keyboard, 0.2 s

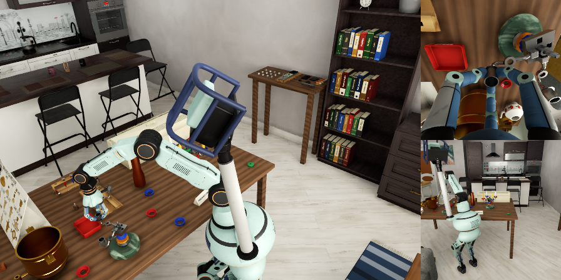R -597 1050 1076, 2 100 -2, 27 -2 -96, 22, tips 0 -17 146, 16 10 147, -18 10 146. Base. Camera 1230, -3 52 85, 100 6 0

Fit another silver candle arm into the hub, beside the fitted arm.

> z5 thumb 0 -6 1 index 7 3 2 middle -6 3 2
